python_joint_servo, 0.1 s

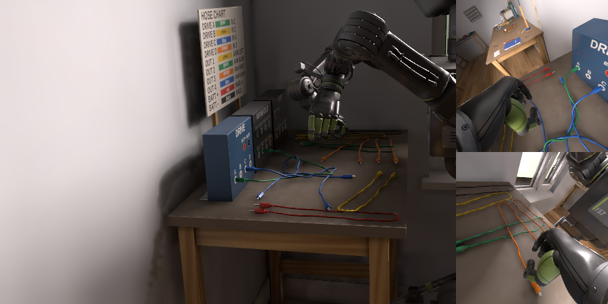R joints 111 11 -118 86 -49 104 44, 395 -107 52, 7 -17 -98, -91 -41 0, 9, tips 17 29 105, 18 64 106, 6 43 73, -10 40 65, -21 39 58. L joints 134 32 -120 122 -80 103 -9, 400 213 138, 23 0 -97, 1 -100 1, 9, tips 18 -30 107, 18 -64 108, 7 -43 74, -10 -40 66, -21 -39 59. Torso joints 256. Base. Camera 142 1651 504, 32 -91 -26, -95 -31 -7
right.servo_j([1.933, 0.194, -2.055, 1.504, -0.860, 1.815, 0.768])
right.gripper.move(0.009)
right.move_thumb(0.017, 0.029, 0.105)
right.move_index(0.018, 0.064, 0.106)
right.move_middle(0.006, 0.043, 0.073)
right.move_ring(-0.010, 0.040, 0.065)
right.move_little(-0.021, 0.039, 0.058)
left.servo_j([2.332, 0.557, -2.096, 2.130, -1.394, 1.796, -0.154])
left.gripper.move(0.009)
left.move_thumb(0.018, -0.030, 0.107)
left.move_index(0.018, -0.064, 0.108)
left.move_middle(0.007, -0.043, 0.074)
left.move_ring(-0.010, -0.040, 0.066)
left.move_little(-0.021, -0.039, 0.059)
torso.move(0.256)
base.move(0.000, 0.000, 0.000)

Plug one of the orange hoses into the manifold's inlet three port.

right.servo_j([1.958, 0.163, -2.058, 1.566, -0.948, 1.825, 0.615])
right.gripper.move(0.013)
right.move_thumb(0.017, 0.027, 0.107)
right.move_index(0.018, 0.067, 0.108)
right.move_middle(0.006, 0.043, 0.074)
right.move_ring(-0.010, 0.040, 0.066)
right.move_little(-0.021, 0.039, 0.060)
left.move_thumb(0.017, -0.029, 0.106)
left.move_index(0.017, -0.064, 0.108)
left.move_middle(0.006, -0.044, 0.073)
